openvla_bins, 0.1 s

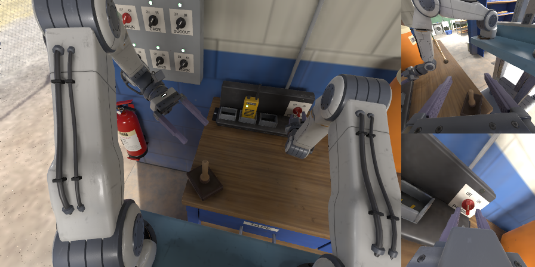R 417 -75 842, 39 -50 78, 80 -24 -55, 36. L -18 -10 553, 71 70 -10, -65 58 -50, 79. Camera 1569, 0 -66 -75

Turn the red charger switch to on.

129 126 130 128 128 128 113 128 128 128 128 128 128 251
